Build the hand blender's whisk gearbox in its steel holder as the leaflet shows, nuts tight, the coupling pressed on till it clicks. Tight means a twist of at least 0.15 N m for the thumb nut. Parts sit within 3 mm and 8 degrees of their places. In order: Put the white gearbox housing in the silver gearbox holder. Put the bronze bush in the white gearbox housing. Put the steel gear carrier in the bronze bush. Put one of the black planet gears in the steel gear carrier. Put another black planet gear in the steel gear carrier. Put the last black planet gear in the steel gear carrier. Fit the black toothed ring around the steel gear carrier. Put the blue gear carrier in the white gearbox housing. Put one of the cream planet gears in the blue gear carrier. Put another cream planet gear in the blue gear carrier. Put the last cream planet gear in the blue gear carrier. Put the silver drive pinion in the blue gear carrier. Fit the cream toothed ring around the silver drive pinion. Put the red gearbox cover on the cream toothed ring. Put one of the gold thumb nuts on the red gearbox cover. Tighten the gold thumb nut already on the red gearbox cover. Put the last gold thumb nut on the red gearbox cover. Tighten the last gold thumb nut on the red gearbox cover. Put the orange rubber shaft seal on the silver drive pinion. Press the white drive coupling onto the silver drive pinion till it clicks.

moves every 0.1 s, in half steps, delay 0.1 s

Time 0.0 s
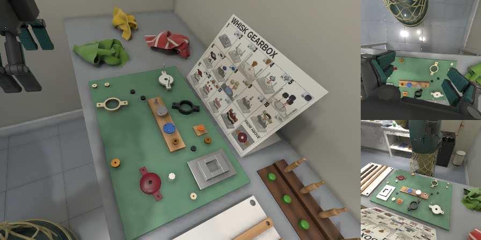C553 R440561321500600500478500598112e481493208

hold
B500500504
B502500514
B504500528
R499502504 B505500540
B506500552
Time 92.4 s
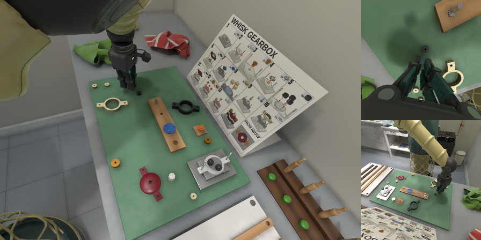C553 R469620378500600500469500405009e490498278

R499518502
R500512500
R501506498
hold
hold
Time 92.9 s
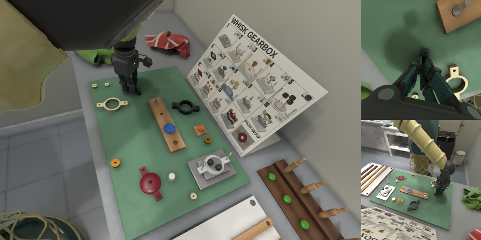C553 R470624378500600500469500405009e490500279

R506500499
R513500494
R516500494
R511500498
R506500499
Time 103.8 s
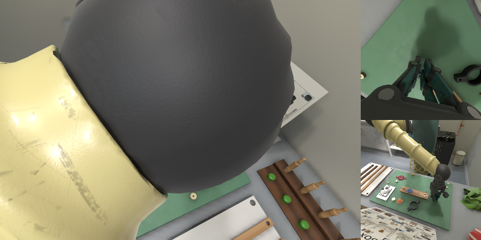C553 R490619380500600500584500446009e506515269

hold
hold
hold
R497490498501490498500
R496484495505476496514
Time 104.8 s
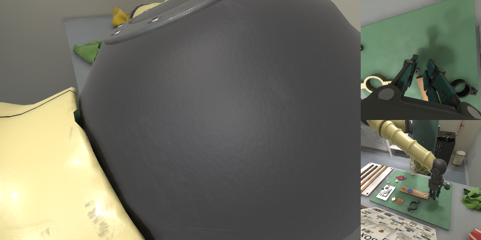C553 R488616377500599511600500494023e510514262

R488502490515434503500
R491504492512444503500
R491506492509456504500
R494508494506472502500
R497508498503484502500
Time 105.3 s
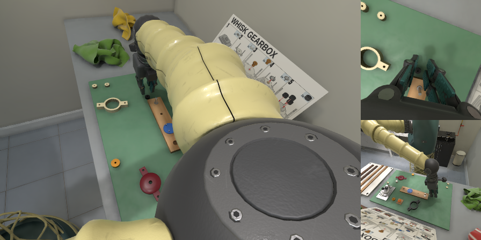C553 R485617374490597521589500546023e518523252

R498506499502492501500
hold
hold
hold
hold
R497500501
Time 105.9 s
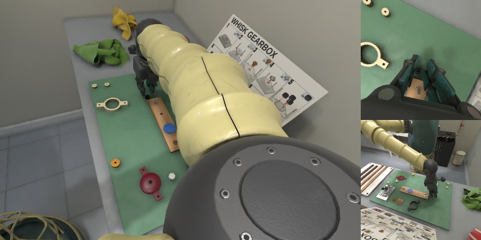C553 R485618374488597521586500550023e519525250

hold
hold
hold
R500512500
R497524501
R497526501
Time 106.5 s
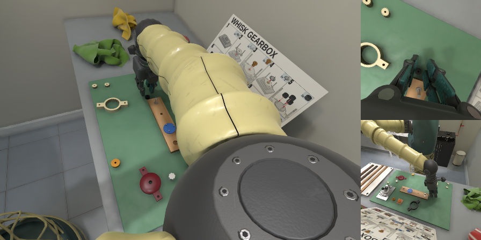C553 R485619374488597521586500550023e519525251

R498520499
R499512497
hold
R500500500
R500500500499500502496
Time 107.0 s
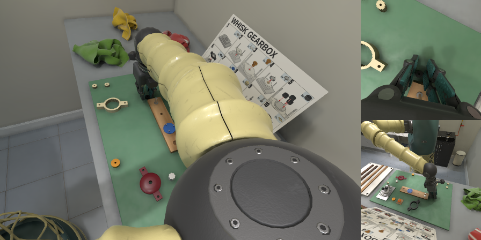C553 R484623374488597521586500550023e519527251

hold
hold
hold
R499500502501500498490
hold
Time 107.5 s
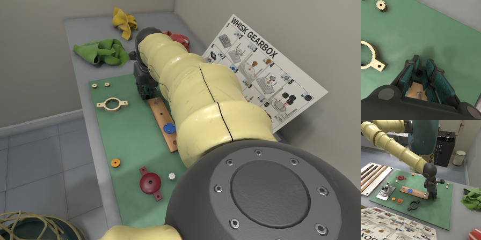C553 R485623374487597521586500550016e520528251

hold
hold
hold
R497500501500500500504
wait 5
R500480500
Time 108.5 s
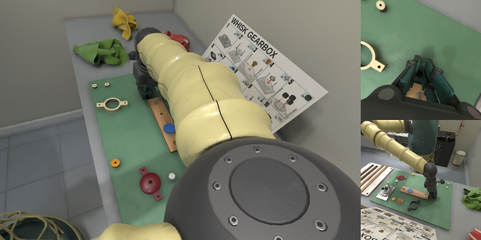C553 R484623374488597521586500550015e519527252

R501460498
R510446488500504500500
R524444475500508500500
R543454456499514502500
R557470439499520502500
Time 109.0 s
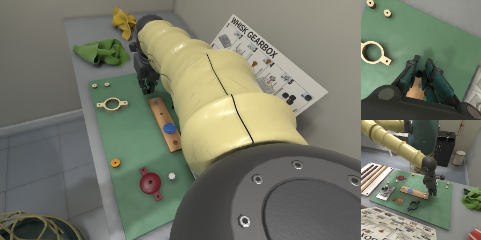C553 R487613371489597522588499548015e520522246

R566480428500522500500
R570484426500524500500
R570486426498524499500
R568488425497524501500
R570486426499524502500
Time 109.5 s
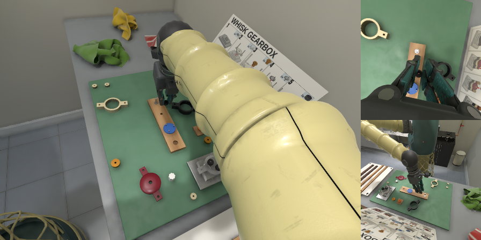C553 R505607353493597524596500528015e526517224

R569486423500524500500
R570484426498524499500
R567486427498524499500
R569486428498526499500
R568486425500524500500
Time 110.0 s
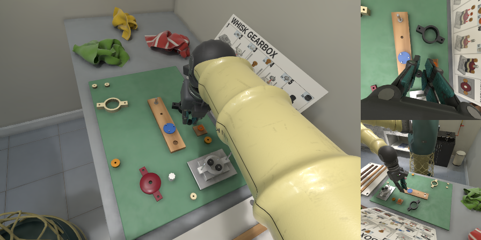C553 R525603332499597525600500505015e528515201

R567486427500522500500
R563490433498522499500
R553496444498520499500
R540508457497514501500
R523526476498508499500
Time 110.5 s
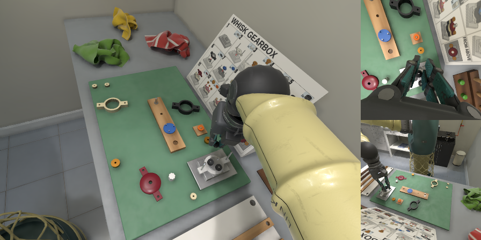C553 R542600313504597525599500484015e528516182

R507540493
R500538500
R499526502500500500500
R498512499
hold
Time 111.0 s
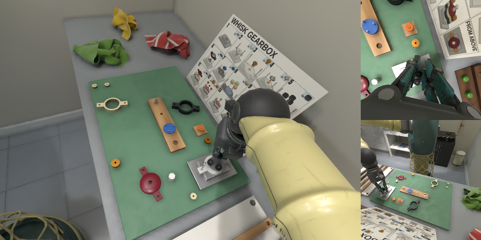C553 R546609310505597524598500480015e529519181

R498498503
hold
hold
hold
hold
